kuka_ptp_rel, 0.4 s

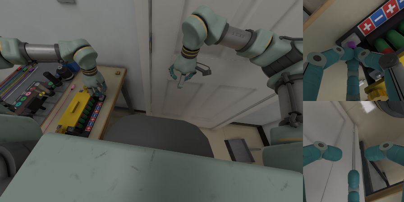R joints 90 25 -80 109 -130 124 105, 448 -77 138, 0 -1 -100, -43 90 -1, 36, tips 0 -26 132, 23 12 132, -22 13 132. L joints 106 62 -117 124 -124 104 -160, 373 349 56, -10 16 -98, -99 11 12, 0, tips 0 7 147, 7 -3 144, -5 -4 146. Torso joints 299. Base. Camera 93 11 518, 51 7 -86, 14 -99 0

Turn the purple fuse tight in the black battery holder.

R: GRIP(35.7)
L: PTP_REL {A1 0.35, A2 0.19, A3 -0.01, A4 0.08, A5 0.08, A6 0.29, A7 -0.31}
L: GRIP(20.2)
L: SET_thumb({thumb_x 0.0, thumb_y 19.7, thumb_z 3.0})
L: SET_index({index_x 13.0, index_y -7.8, index_z 3.7})
L: SET_middle({middle_x -18.7, middle_y -10.7, middle_z 3.8})
